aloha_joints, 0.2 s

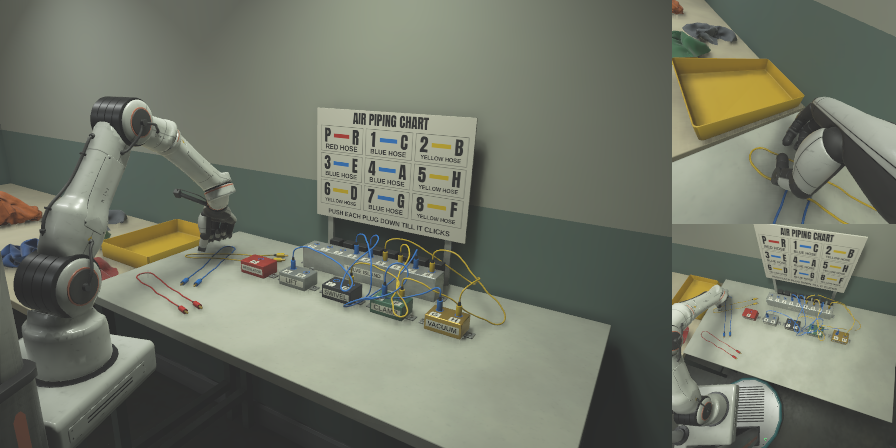R joints 6 31 97 -118 -36 132, 728 62 20, -7 25 -97, 96 27 0, 6, tips 24 47 154, 25 87 157, 9 62 106, -14 57 94, -30 56 84. Torso joints 471. Base. Camera -664 -718 596, 93 22 -30, 24 -97 1
[0.101, 0.533, 1.692, -2.063, -0.629, 2.301, 0.05, 0.024, 0.047, 0.154, 0.025, 0.087, 0.157, 0.009, 0.062, 0.106, -0.014, 0.057, 0.094, -0.030, 0.056, 0.084, 0.471, 0.000, 0.000, 0.000]

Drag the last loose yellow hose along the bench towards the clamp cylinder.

[0.088, 0.536, 1.714, -2.032, -0.593, 2.252, 0.05, 0.024, 0.046, 0.154, 0.025, 0.087, 0.156, 0.009, 0.062, 0.106, -0.014, 0.057, 0.094, -0.030, 0.056, 0.084, 0.471, 0.000, 0.000, 0.000]
